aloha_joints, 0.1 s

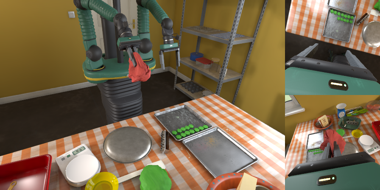R joints -37 -11 -12 123 -44 30 56, 513 -95 1179, 75 1 -66, 0 -100 -1, 11. L joints -3 -16 -8 135 -1 44 -4, 373 218 1061, 29 0 -96, 0 -100 0, 110. Torso joints 622. Base. Camera 1249 -448 1484, -76 40 -51, 46 89 0
[-0.060, -0.285, -0.148, 2.359, -0.020, 0.770, -0.074, 1.00, -0.648, -0.200, -0.213, 2.139, -0.774, 0.517, 0.971, 0.10, 0.622, 0.000, 0.000, 0.000]

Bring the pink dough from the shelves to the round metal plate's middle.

[-0.059, -0.288, -0.163, 2.364, -0.014, 0.766, -0.094, 1.00, -0.648, -0.201, -0.197, 2.137, -0.790, 0.528, 0.994, 0.07, 0.622, 0.004, -0.015, -0.026]
